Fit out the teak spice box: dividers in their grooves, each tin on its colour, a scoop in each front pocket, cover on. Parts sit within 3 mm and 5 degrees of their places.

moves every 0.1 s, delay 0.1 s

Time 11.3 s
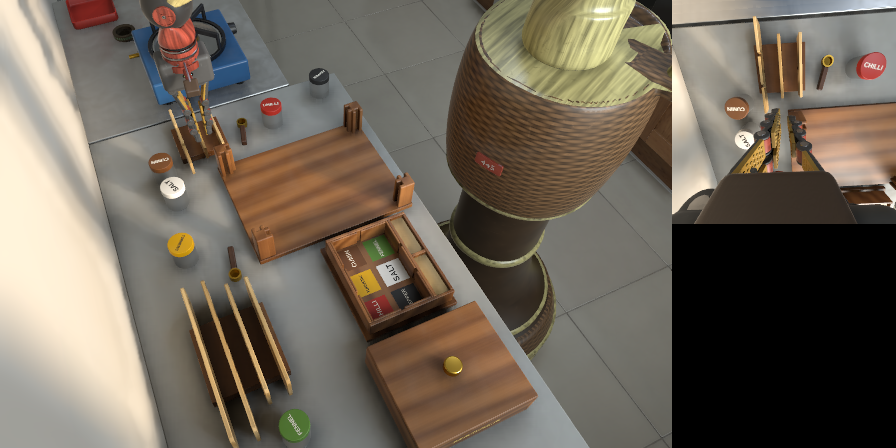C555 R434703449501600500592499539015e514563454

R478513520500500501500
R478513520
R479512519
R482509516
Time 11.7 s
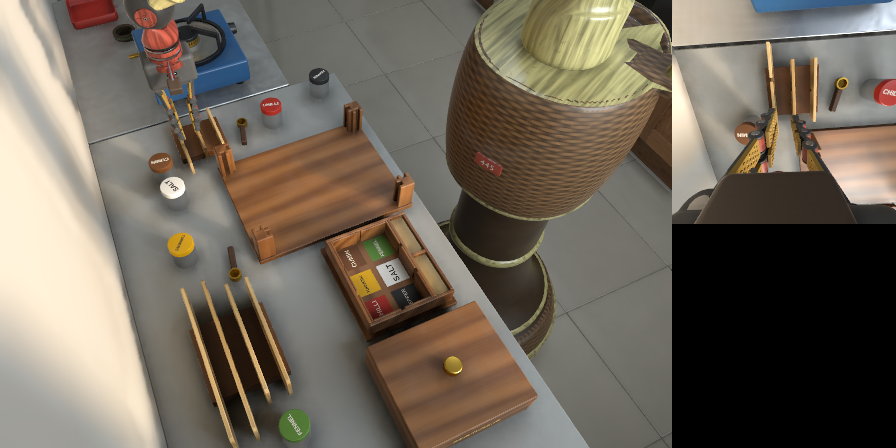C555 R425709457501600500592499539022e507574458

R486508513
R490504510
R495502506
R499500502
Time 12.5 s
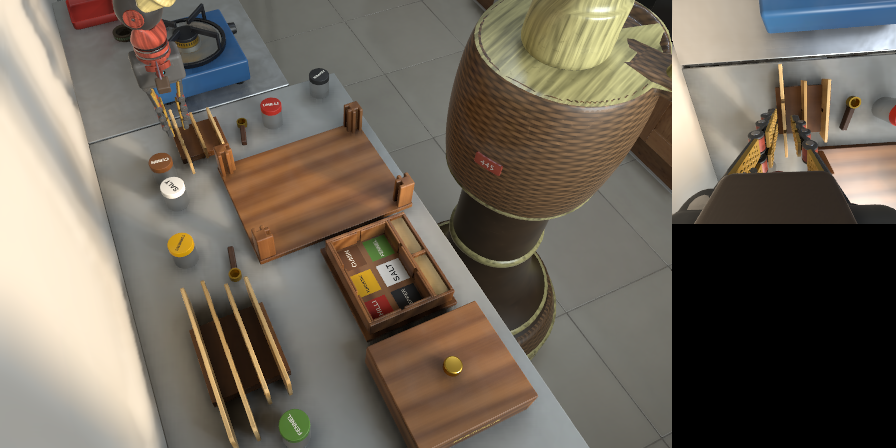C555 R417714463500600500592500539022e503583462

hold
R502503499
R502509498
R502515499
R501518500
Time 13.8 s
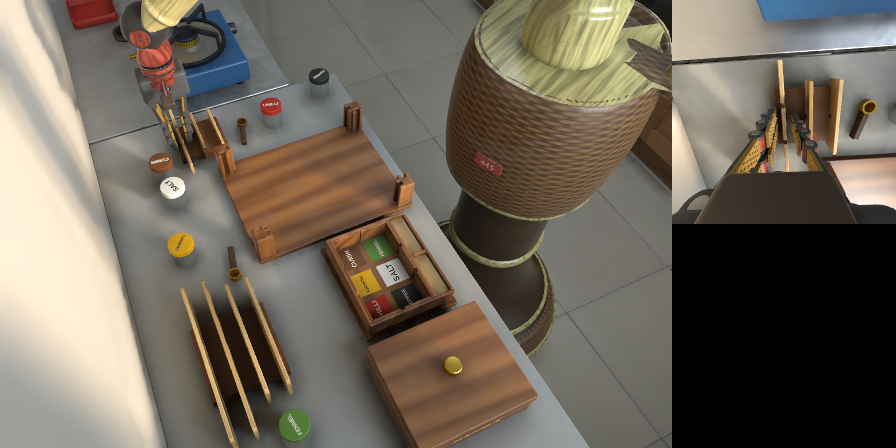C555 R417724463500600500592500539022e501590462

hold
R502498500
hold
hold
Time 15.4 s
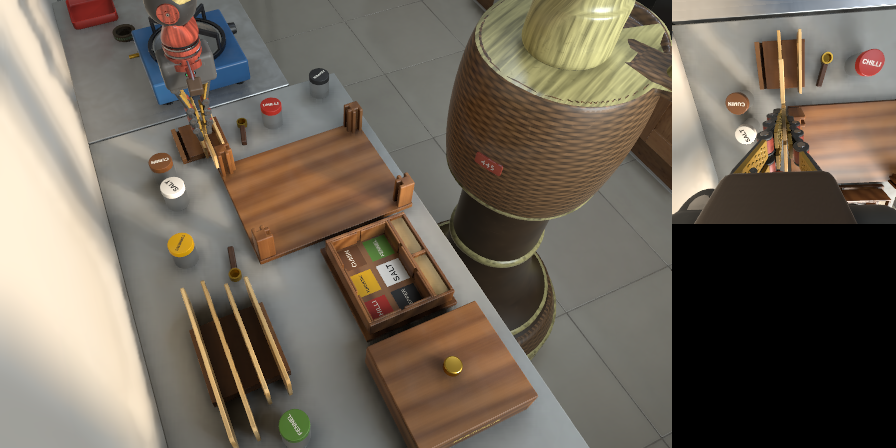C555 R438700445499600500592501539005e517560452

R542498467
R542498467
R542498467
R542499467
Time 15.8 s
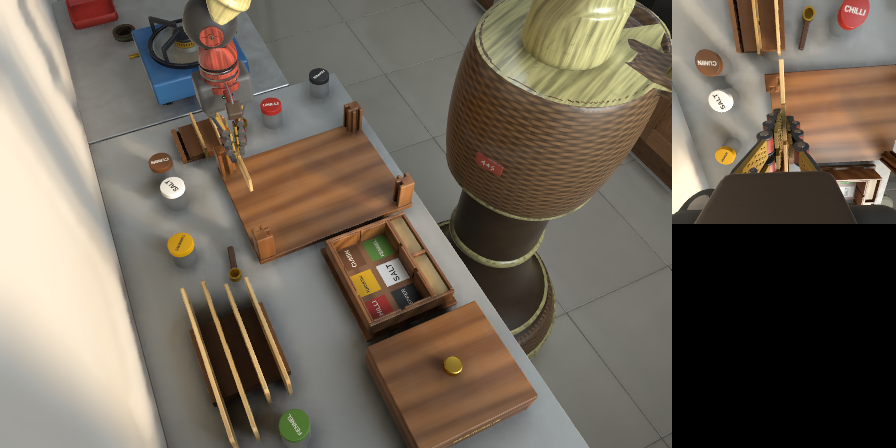C555 R456700430499600500592500539005e525552444

R542498467
R543499467
R542498466
R542499467
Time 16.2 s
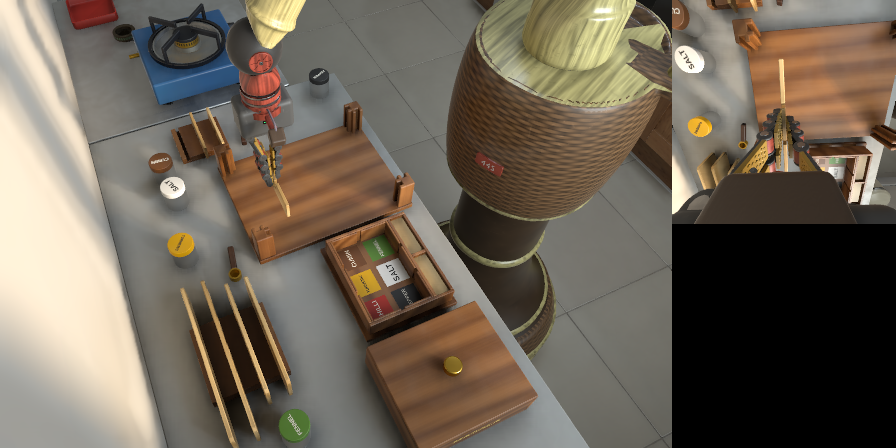C555 R474700415499600500592500539005e534546435

R541498467
R542498467
R542498466
R541499466499499500500
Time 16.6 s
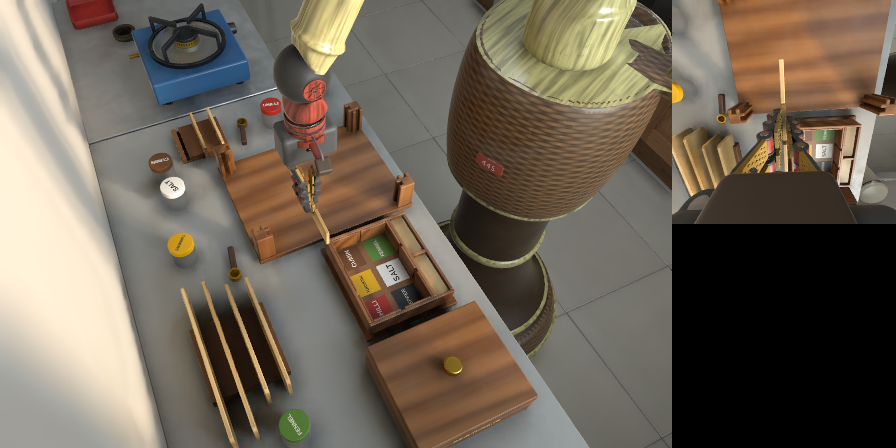C555 R492700401500600501592500539005e543542427

R542500467
R541501468
R538502469
R532505473
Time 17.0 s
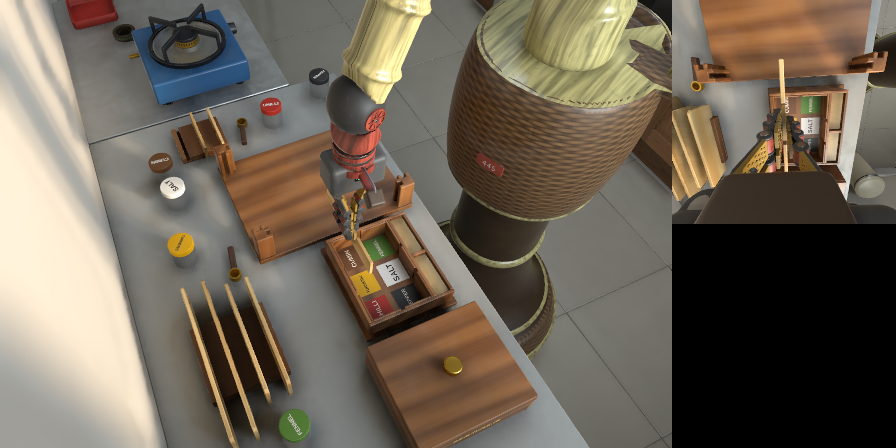C555 R510701386499600501592501540005e552540418

R525509480
R514511490
R504510498
R499505501
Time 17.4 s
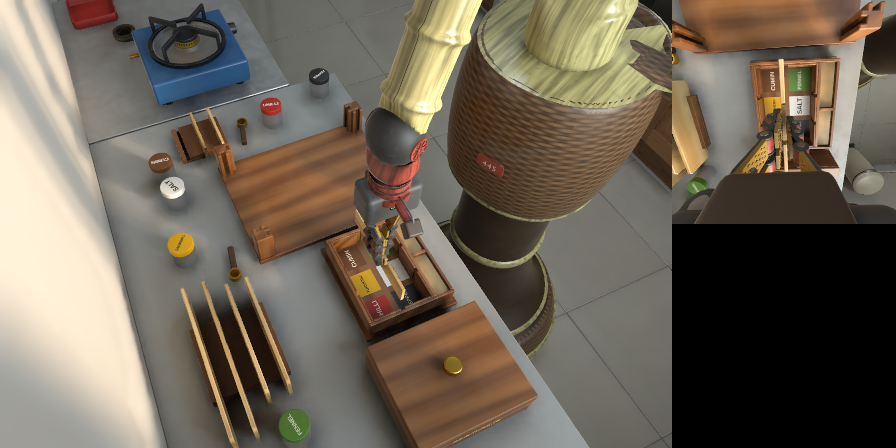C555 R521705377499600501592501540005e556542410

R499501502
hold
hold
hold
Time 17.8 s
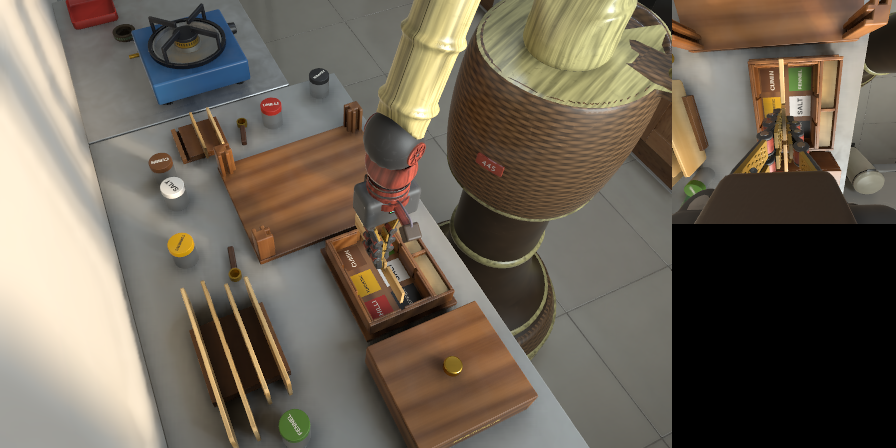C555 R521707377500600500592500540005e555544410

hold
hold
R498499502
hold
hold
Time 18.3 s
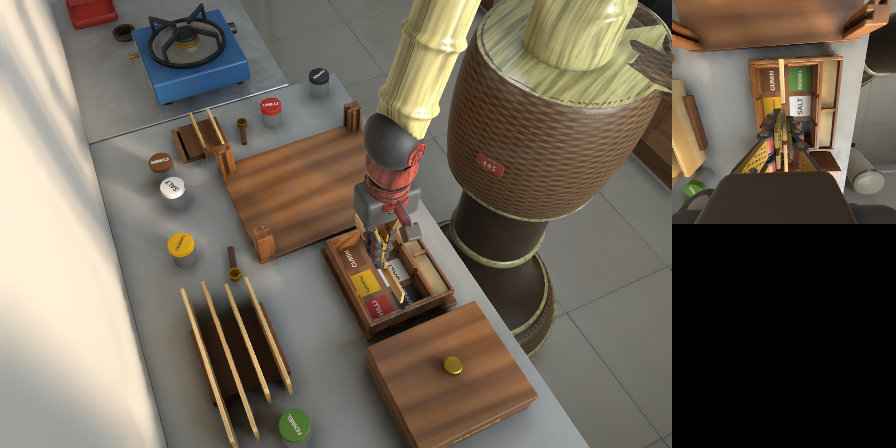C555 R521707377499600500592500540005e555544410

hold
R502500502501500500500
R504503503502500501500
R504507503502500501500
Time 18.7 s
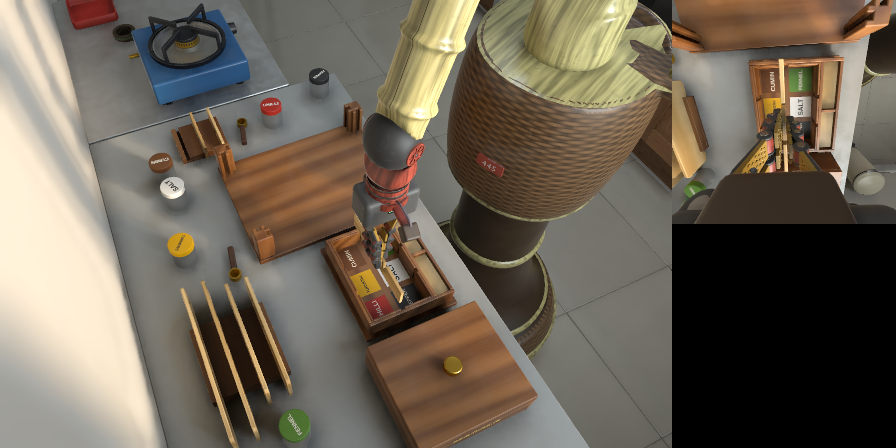C555 R521707377500600501592500540005e555544410

R503510503502499501500
R501509503
R501505502
R500501502
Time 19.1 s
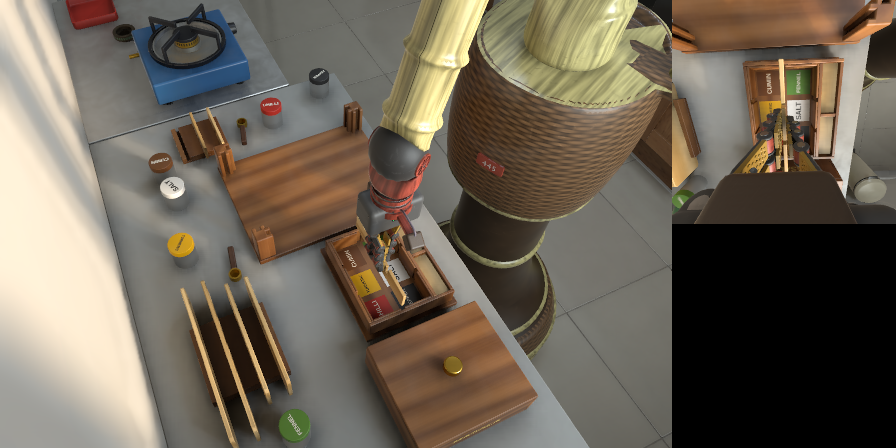C555 R522712378498600504591500541005e554547407

hold
R500499501
hold
hold
R501500501
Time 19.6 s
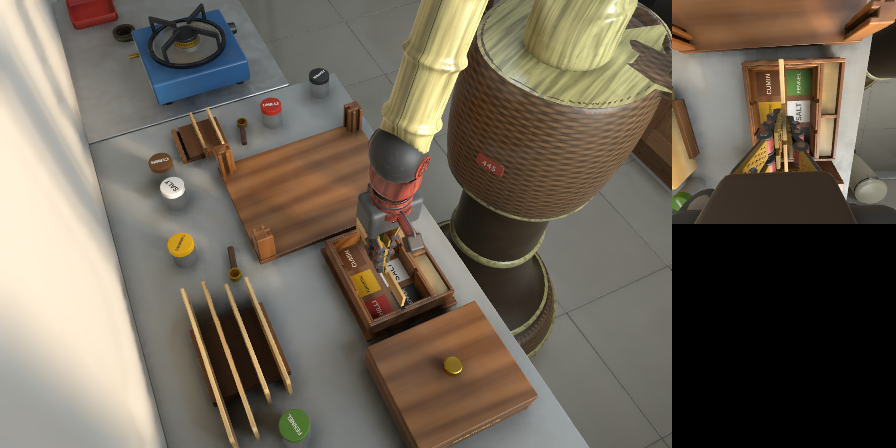C555 R522712378498600503591500541005e554547407

R501501501
R501502501
R501503500
R501502500
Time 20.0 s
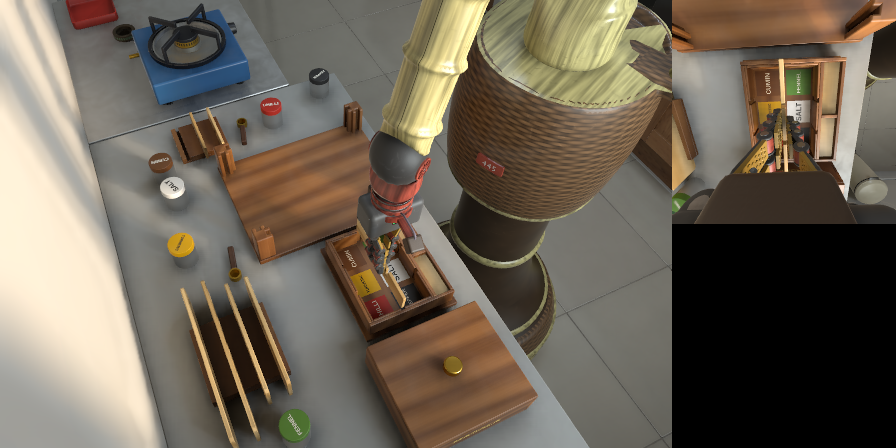C555 R522713378498600503591500541005e554548406

R501500500
R500500500
R500502501
R500504502499500500500
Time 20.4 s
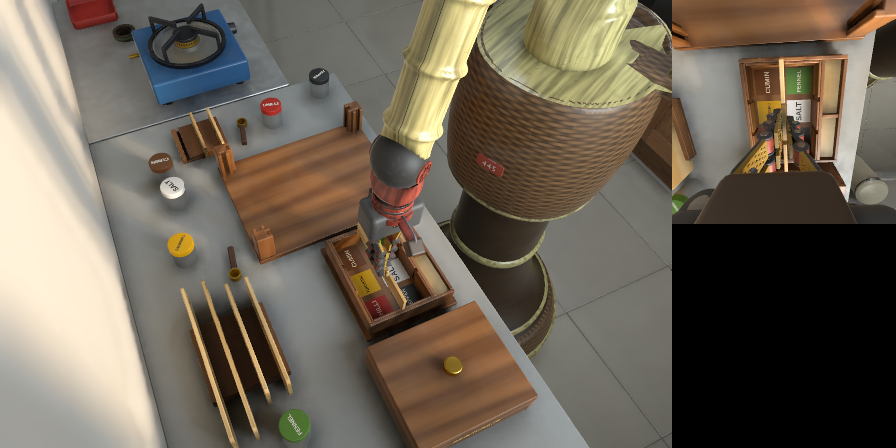C555 R523715377498600503591500541005e554549406

R500504502498500499500
R500504502
R500504501498500500500
R500504501498500500500
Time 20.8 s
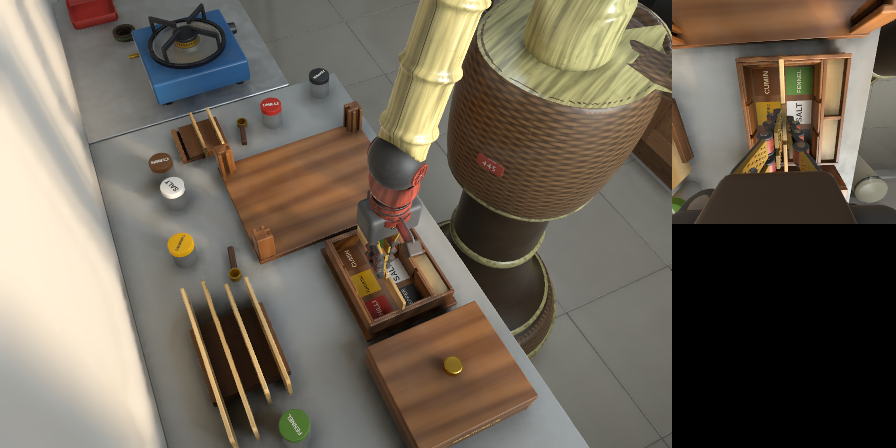C555 R523717377499600502591500541005e552551405

R500504502
R500504501
R500504501
R500504501
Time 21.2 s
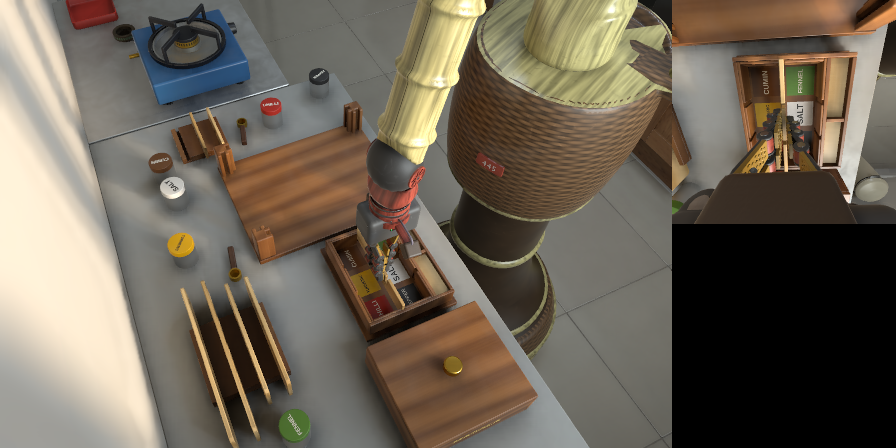C555 R523720377499600500591500541005e551553405

R500504501
R500504501
R500504501
R500503501
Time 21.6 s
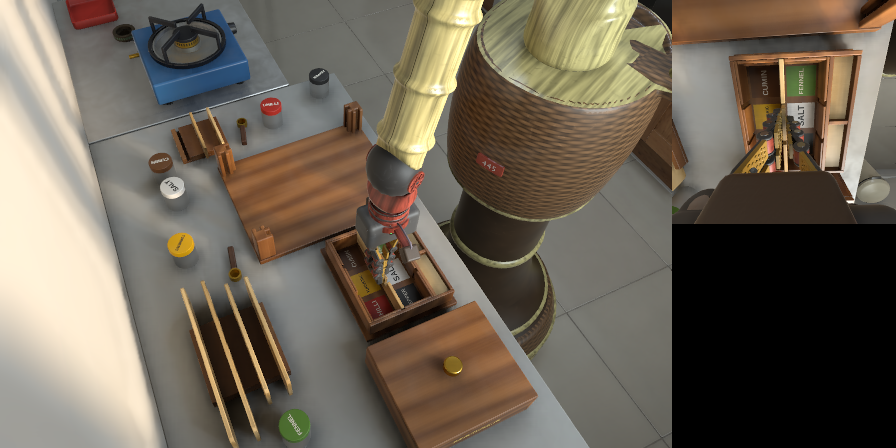C555 R522722377499600500591500541005e550555404

R500502501499500500512
R500502501
R500502501500500500500
hold
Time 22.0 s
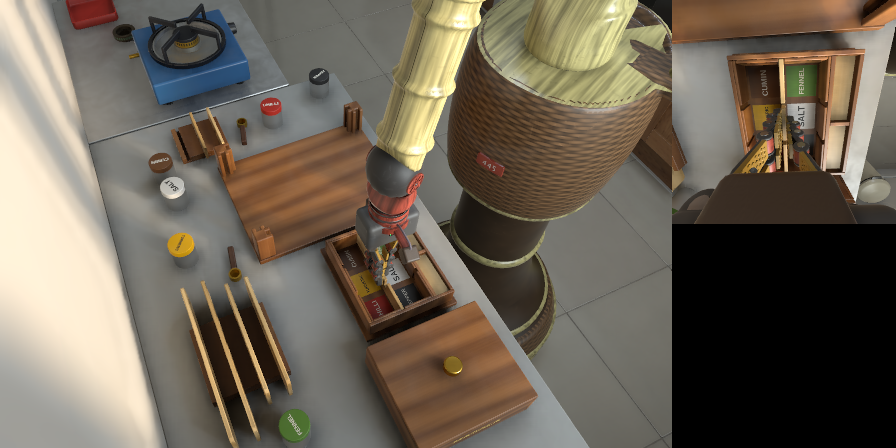C555 R522723377499600500591501540005e549555404

hold
hold
hold
hold
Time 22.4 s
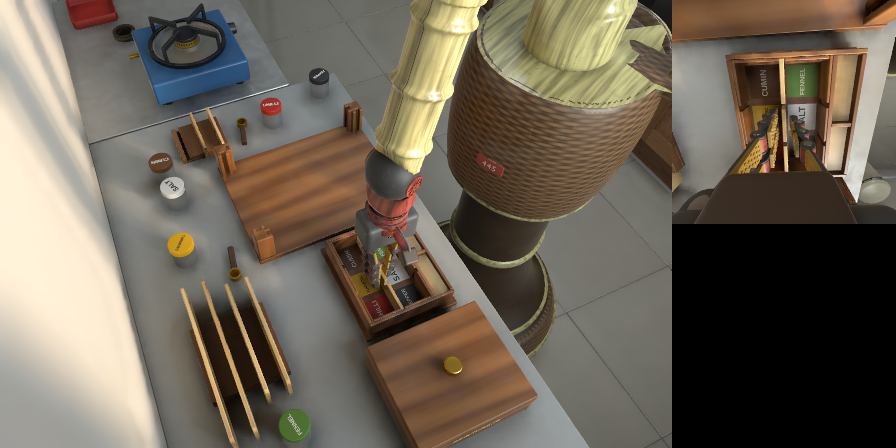C555 R522724377500600500591500540018e549556403

hold
hold
hold
R500490501
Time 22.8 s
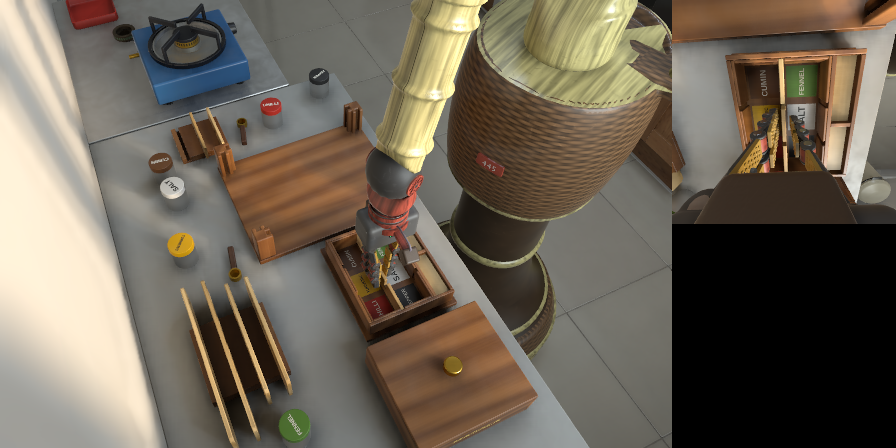C555 R522724378499600500591501540018e549556404

R500479502
R495467507
R489460514500500499504
R477465523
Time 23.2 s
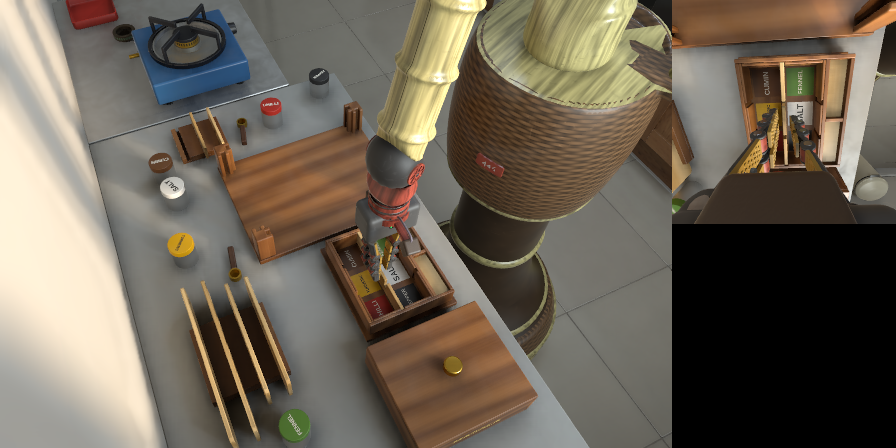C555 R522716378499600500591501540018e552550407

R467475532500500500500
R462486537
R461492538
R461496539
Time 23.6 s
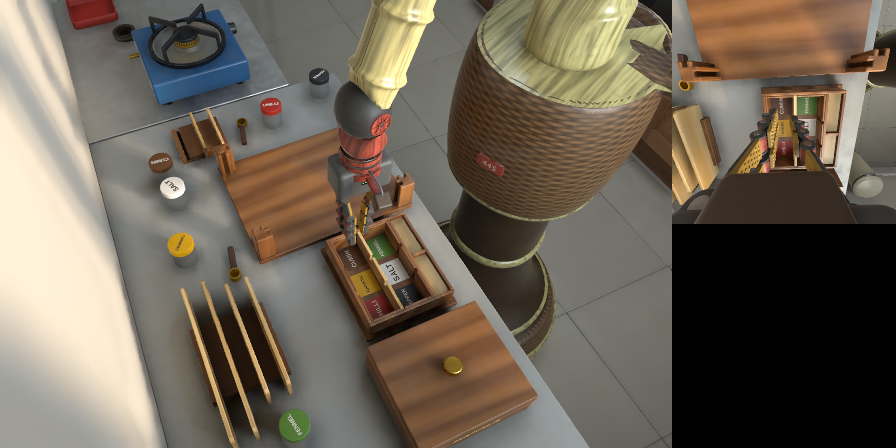C555 R509705391500600499591501541020e549542419

R462497539
R462498539
R461499539
R461499538
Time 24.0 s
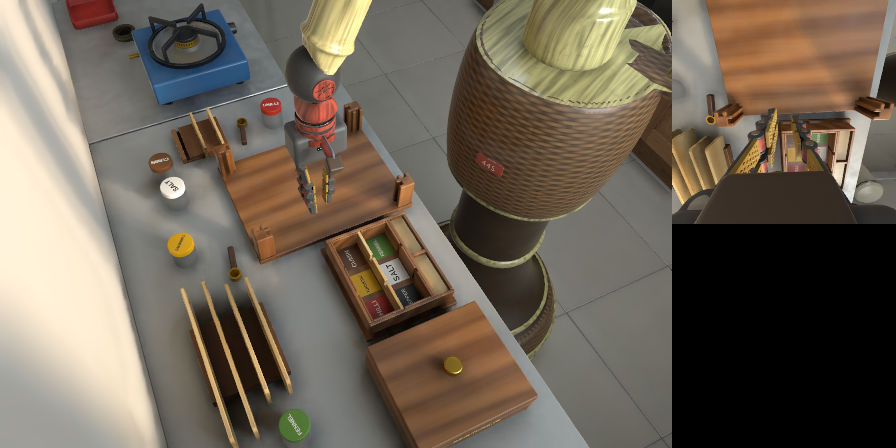C555 R492703407500600499591500541022e541543430

R461499538
R462499539
R462499538
R462499538
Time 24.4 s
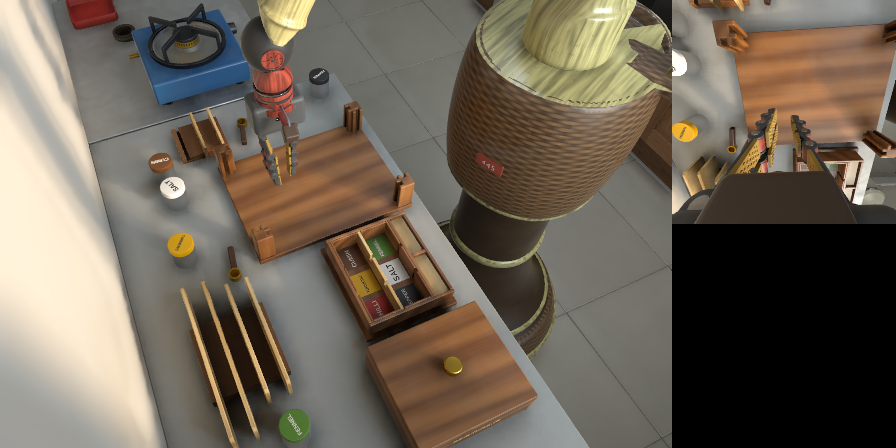C555 R475704424500600499591500541022e532547440

R463499538
R462498538
R462498537
R462498537501500501500
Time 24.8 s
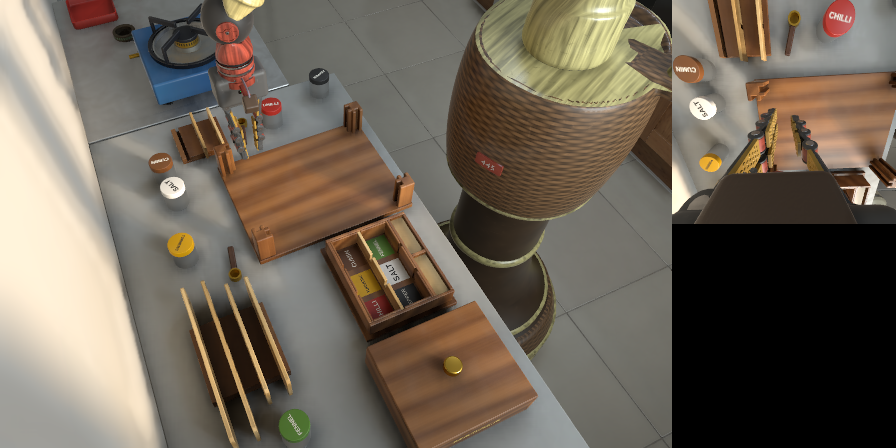C555 R458704440501600499591500541022e524553450

R463499538
R463499538
R463500537
R464503536
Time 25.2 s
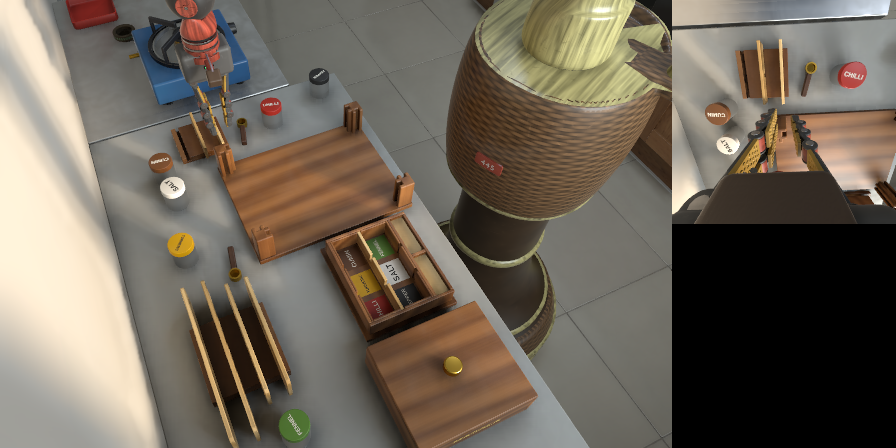C555 R440704457500600499591500541022e516561459

R466506534
R473512528
R481516519501500501500
R491516509
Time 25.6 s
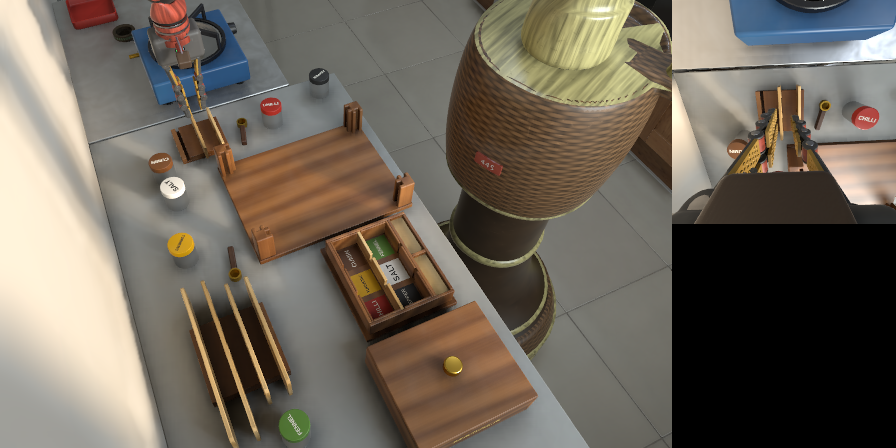C555 R427707470501600499591500541022e508573467

R498512502
R502505499
hold
hold
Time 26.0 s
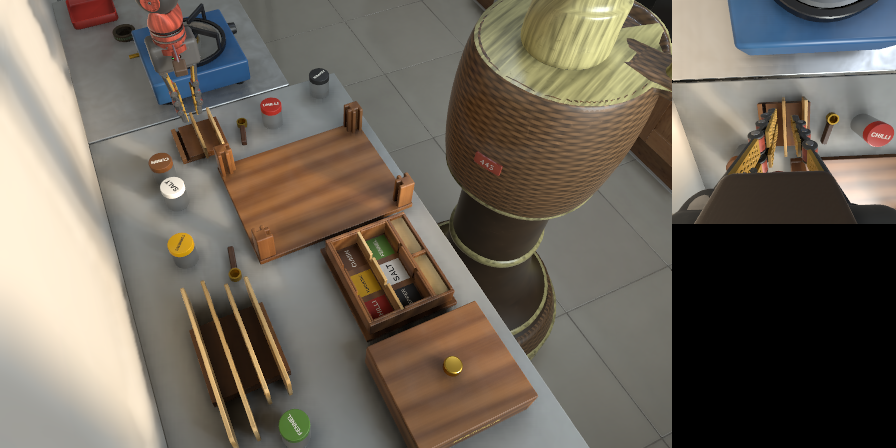C555 R423714474501600500591500541022e506579468

hold
R501499500
hold
R502498500
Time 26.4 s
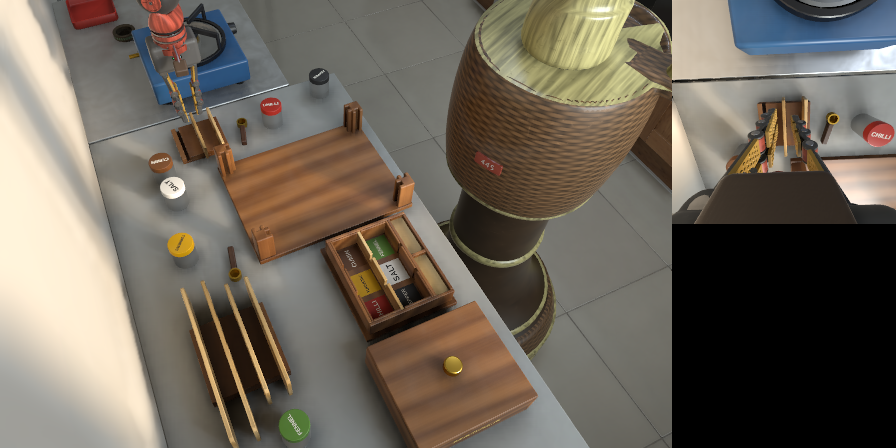C555 R423714474500600500591500541022e506579468

R503497499
hold
hold
hold
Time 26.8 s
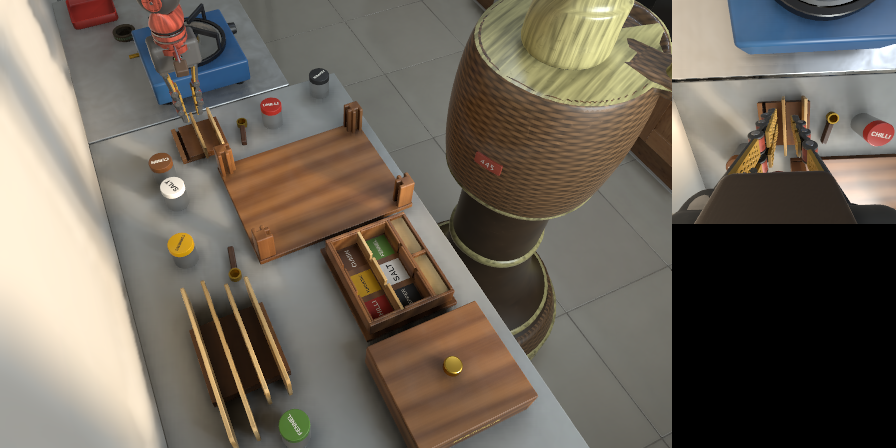C555 R423714474500600500591500541022e506579468

R501504500
R501509499
R502515499
R501518500
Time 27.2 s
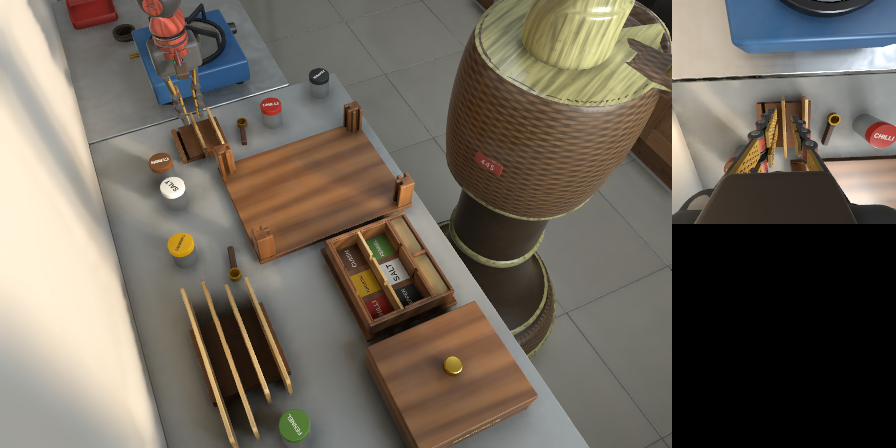C555 R423716474500600500591500541022e505581468

R503516500
R502509500
R501502500
hold
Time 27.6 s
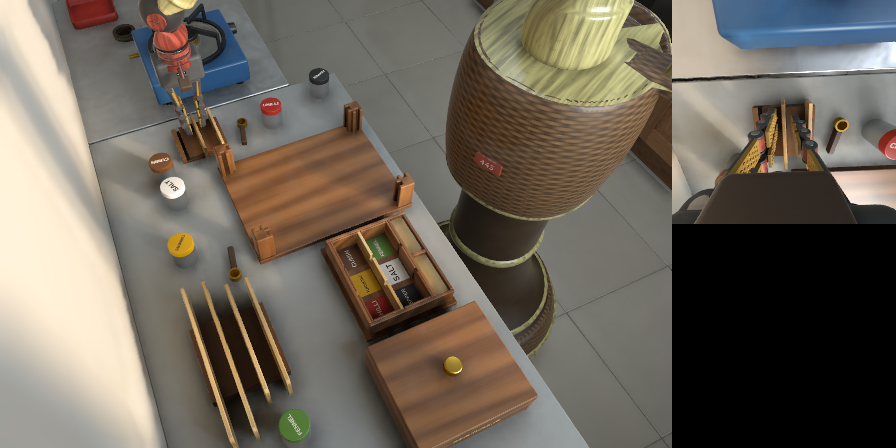C555 R423723474500600500591500541022e504586468

hold
hold
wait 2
R501498501500501500478
hold
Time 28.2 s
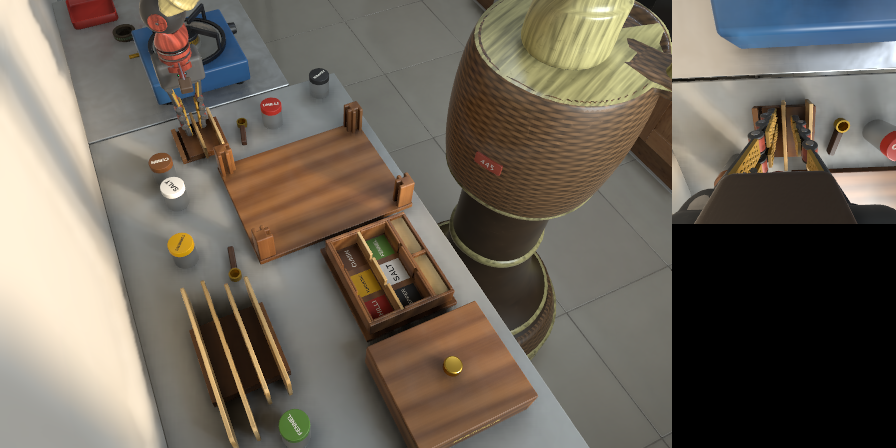C555 R423724474500600500591500541022e504586468

R501498501
hold
hold
hold
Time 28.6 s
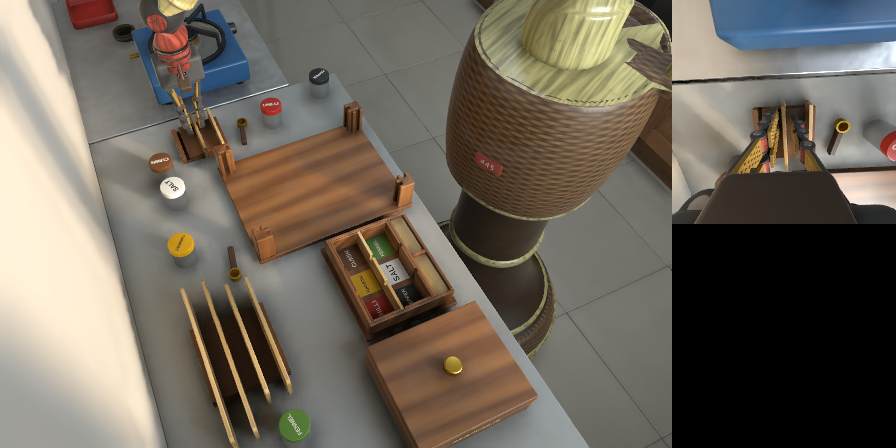C555 R423724474500600500592500540014e504586468

hold
hold
hold
hold
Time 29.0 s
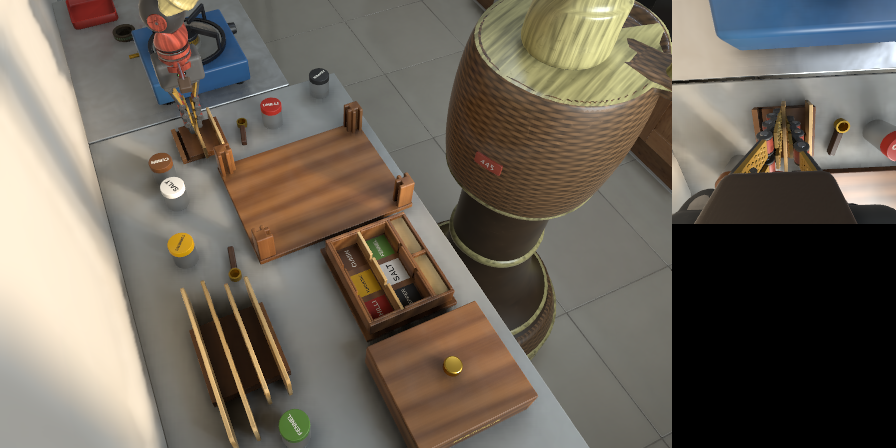C555 R423724474500600500592500540005e504586468

R502497500
hold
hold
hold
R501489500
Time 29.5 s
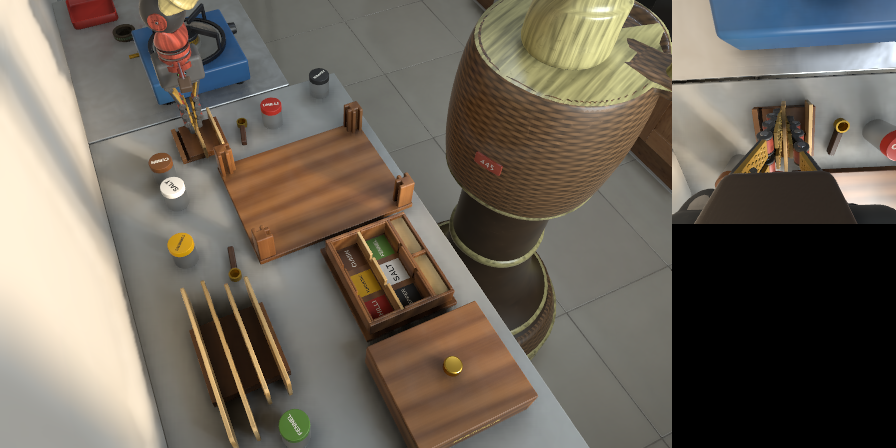C555 R423723474500600500592500540005e504586468

R502479500500499500500
R504464499500494500500
R507455495500488500500
R513452487500485500500
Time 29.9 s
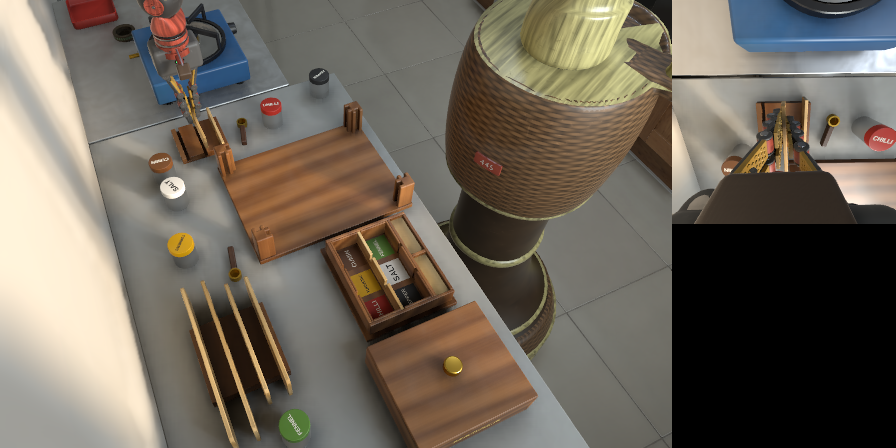C555 R423716474500600500590500543005e506579468

R522458479500484499500
R530473471500483499500
R536486465500483499500
R539496462500483499500
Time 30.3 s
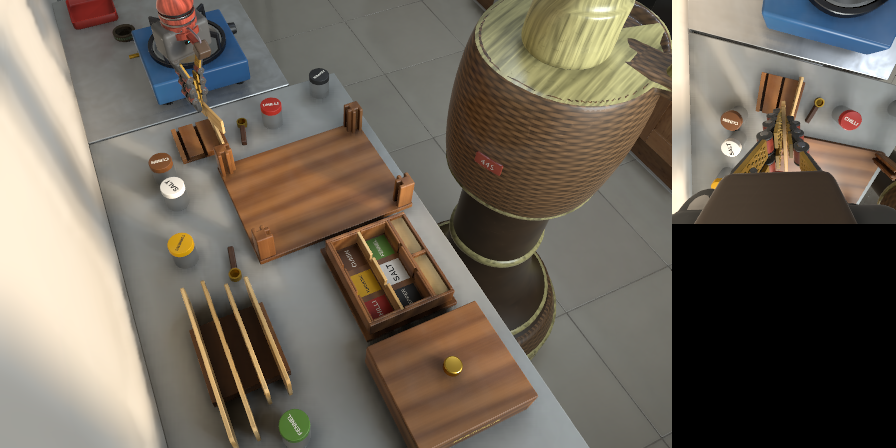C555 R433698463499600500575501566005e514562463

R538497462500484499500
R538499463500484499500
R539498463500483500500
R539498462499483500500
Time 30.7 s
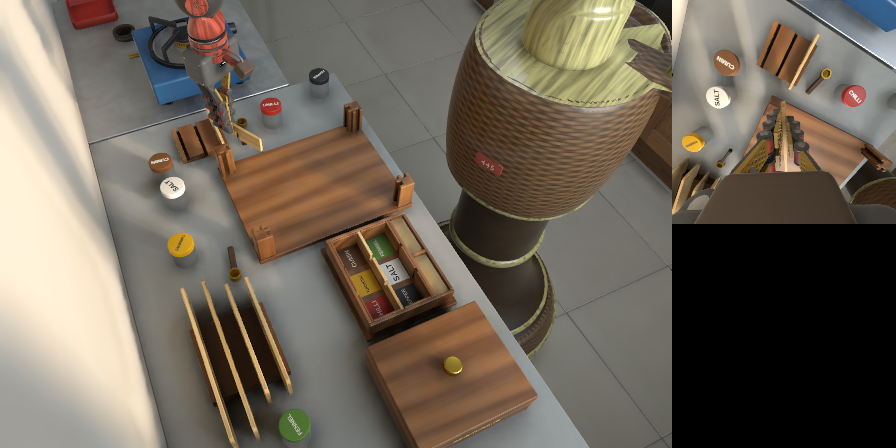C555 R450698447499600501556500583005e522553454

R539498462499484499500
R538499463500484499500
R538498462500483499500
R538498462499483499500
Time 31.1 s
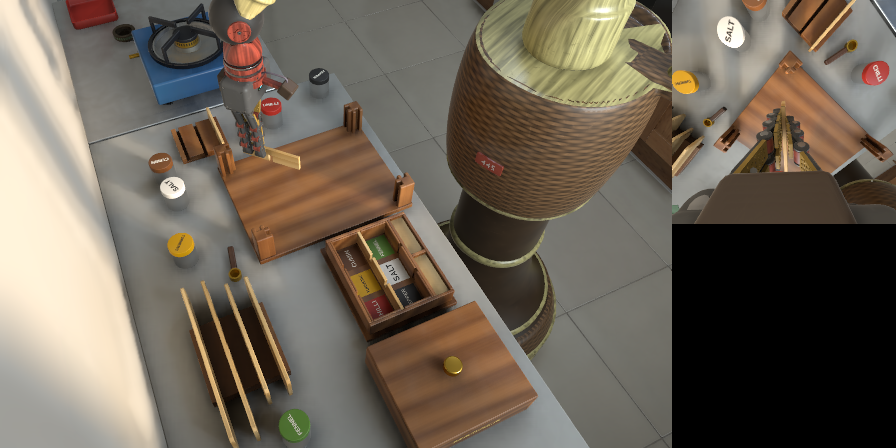C555 R466698430499600501533500594005e530547445

R538498462499484500500
R538498463500484500500
R539499463500483499500
R538499462499483499500
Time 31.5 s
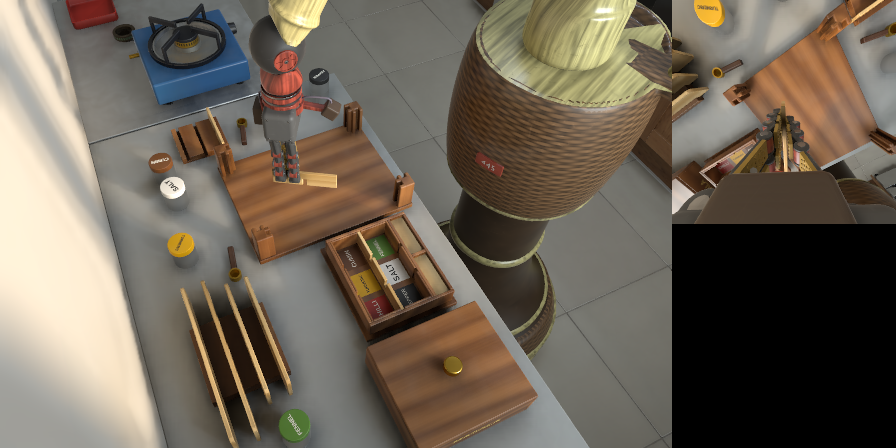C555 R480698415499600501512499599005e538542435

R538499462499484499500
R538498462499484499500
R538499462499484500500
R537501463499484500500
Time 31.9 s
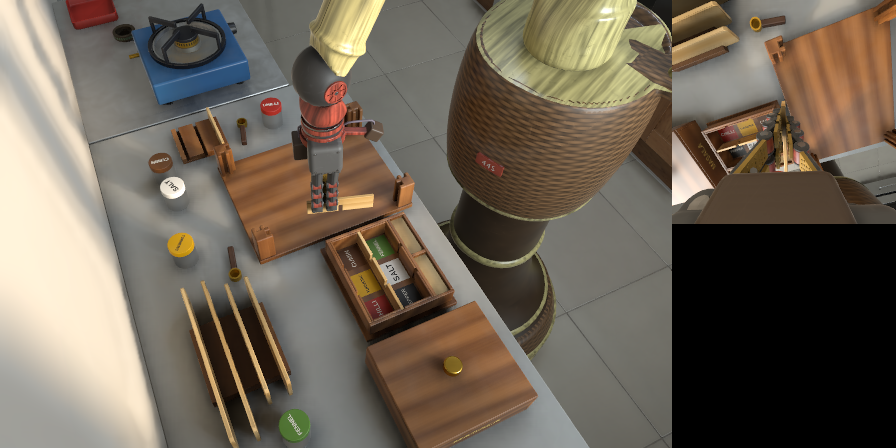C555 R499698396500600501483499599005e547540426

R535505465500484499500
R527514474500487499500
R517520483499490499500
R508519493
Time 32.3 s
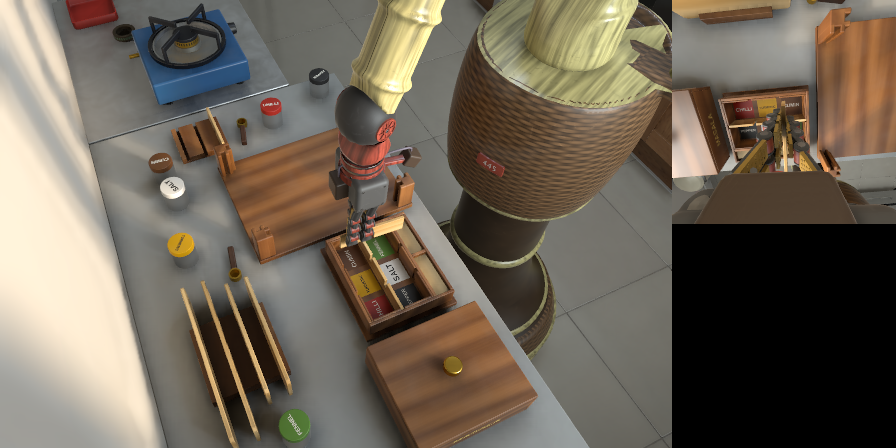C555 R512703383500600501462499593005e553541416

R501513499499499500500
R499506502
hold
hold
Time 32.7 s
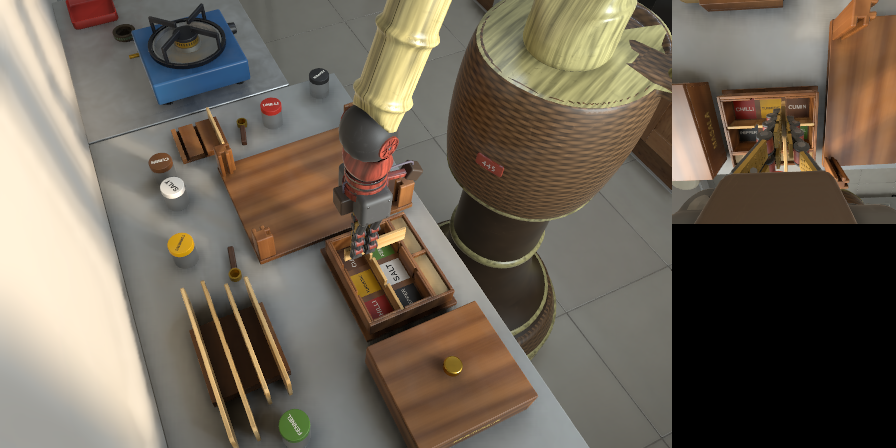C555 R513708381500600500460500592005e551545413

hold
hold
hold
R499499501
hold
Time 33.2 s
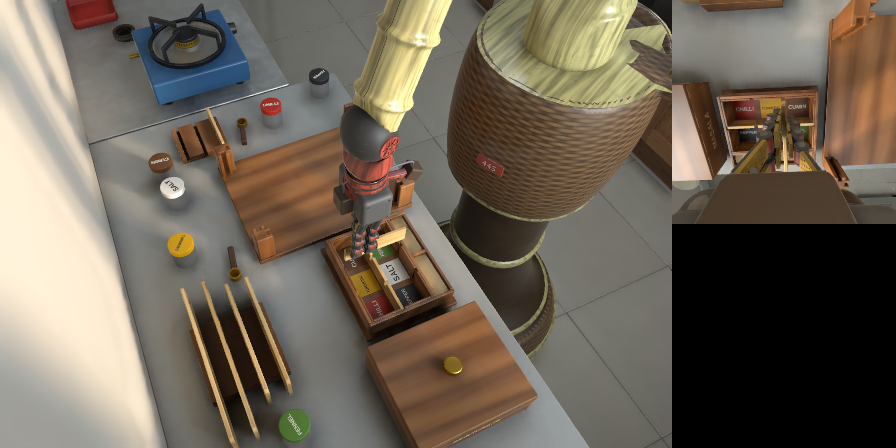C555 R513708381500600500460500592005e551545413

hold
R500499502
hold
hold
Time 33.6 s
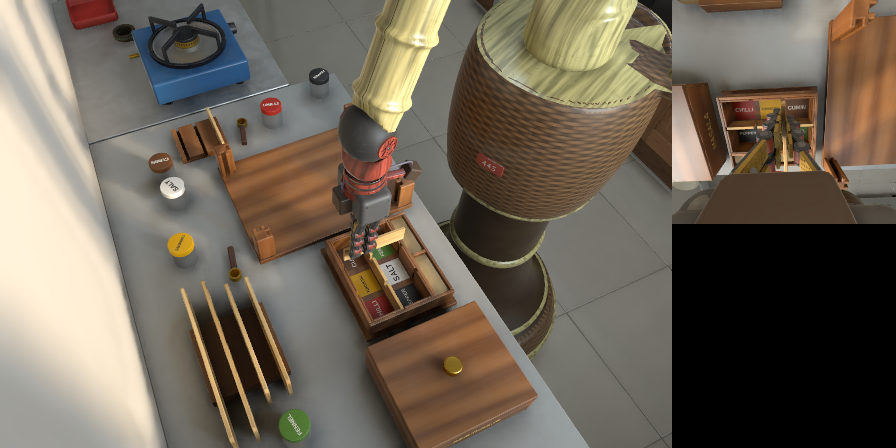C555 R513708382500600500460500592005e550546413

R500501501499499503500
R500504501498499505500
R500505501498500503500
R500504500
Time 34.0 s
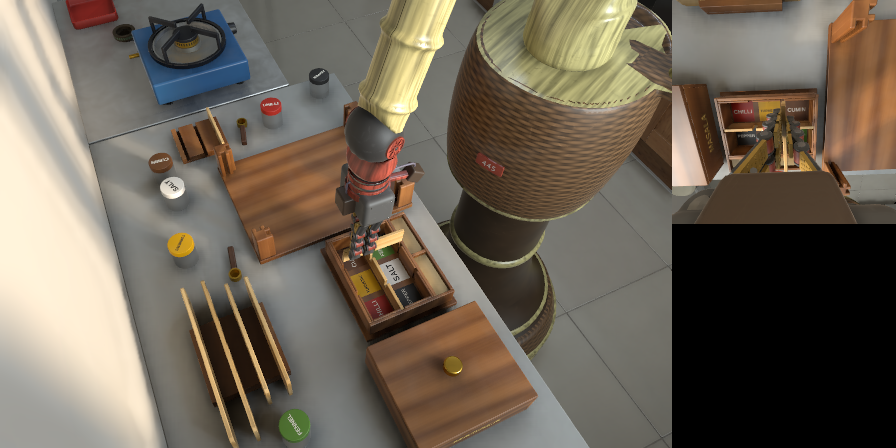C555 R513710382496600499459500591005e551546413

hold
R500500501
hold
hold
hold
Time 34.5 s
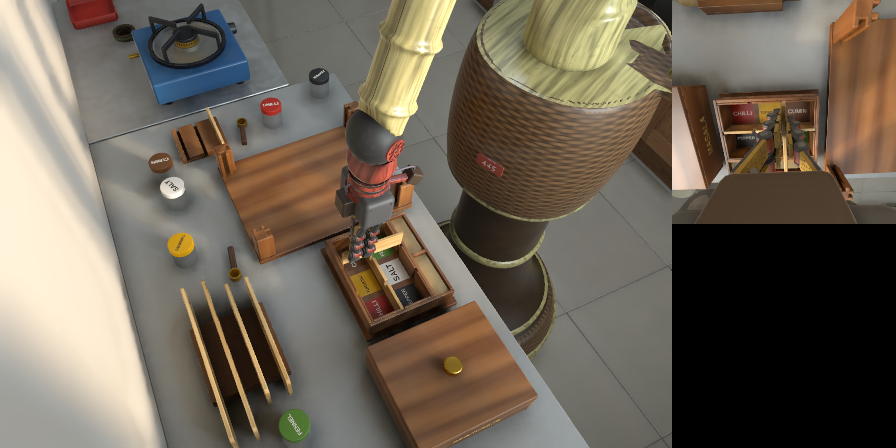C555 R513711382496600498459500591005e550547413

hold
R500499501
R500501501
R501503501
R501503501
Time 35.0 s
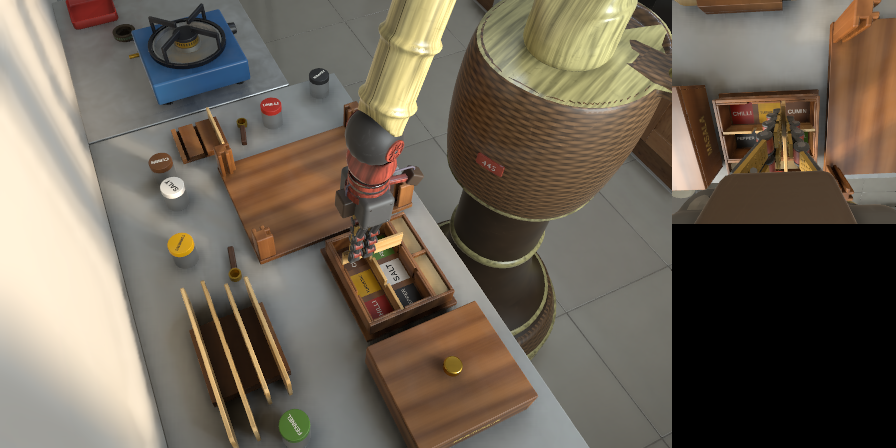C555 R512712382496600498459500591005e550547412

R501502501
R502500501
R502501502
R501502502
